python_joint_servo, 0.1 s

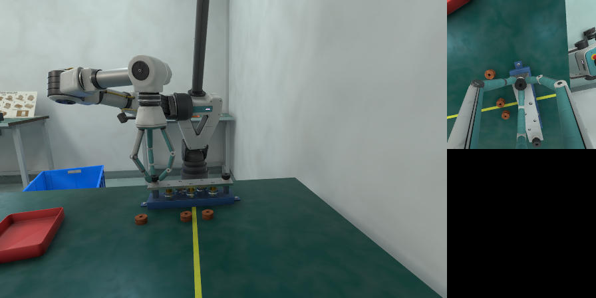R joints 135 59 -101 116 106 -95 -67, 609 -283 86, 0 0 -100, -53 85 0, 21, tips 0 -19 199, 14 7 199, -14 8 199. Torso joints 119. Base. Camera 1295 -349 329, -90 37 -24, 38 93 0
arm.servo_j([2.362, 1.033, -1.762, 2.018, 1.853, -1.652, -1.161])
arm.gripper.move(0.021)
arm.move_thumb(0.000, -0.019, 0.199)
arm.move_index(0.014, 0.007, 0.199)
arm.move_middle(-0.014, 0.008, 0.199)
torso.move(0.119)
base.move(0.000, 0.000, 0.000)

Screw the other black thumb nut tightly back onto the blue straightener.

arm.servo_j([2.398, 1.026, -1.807, 2.017, 1.865, -1.630, -0.505])
arm.gripper.move(0.006)
arm.move_thumb(0.000, -0.001, 0.193)
arm.move_index(-0.003, -0.004, 0.191)
arm.move_middle(0.002, -0.005, 0.192)
